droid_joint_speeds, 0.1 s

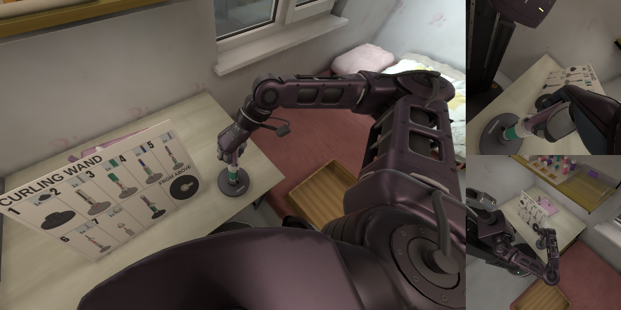R joints 87 52 -91 128 108 -60 -41, 329 -62 966, 1 -3 -100, -35 94 -3, 18, tips 13 23 105, 18 53 105, 4 53 104, -11 48 102, -23 50 92. Torso joints 657. Base. Camera 115 -16 1362, 49 -10 -87, -20 -98 0

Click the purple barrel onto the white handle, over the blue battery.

[-0.08, -0.02, -0.04, 0.00, -0.11, 0.06, 0.02, 0.96, 0.000, 0.010, -0.008, 0.000, 0.000, 0.000, -0.002, 0.008, 0.011, 0.000, 0.000, 0.000, 0.000, 0.000, 0.000, -0.001, 0.000, 0.000, 0.00]
